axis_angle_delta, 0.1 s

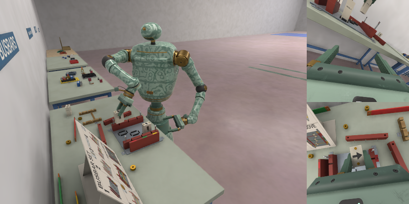R 571 -43 1011, 49 -35 -80, -57 -82 1, 31. L 327 206 825, 58 -81 -7, -75 -57 33, 110. Base. Camera 1362 511 1532, -84 -33 -43, -36 93 -2

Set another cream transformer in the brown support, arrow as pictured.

right position: -0.1 1.4 -4.0; rotation: 0.02 -0.23 -0.97 2.1; gripper: 2.1
left position: 0.0 -0.1 0.0
base: 0.0 0.0 0.0
